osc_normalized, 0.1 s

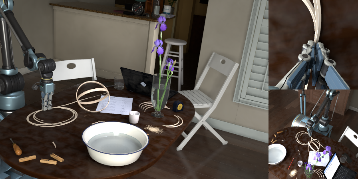R 193 -359 769, 0 1 -100, 41 91 1, 4. Camera -1164 -1561 1565, 85 40 -34, 45 -89 9

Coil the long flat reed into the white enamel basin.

[-0.015, -0.010, 0.026, -0.002, -0.003, 0.014, 0.91]
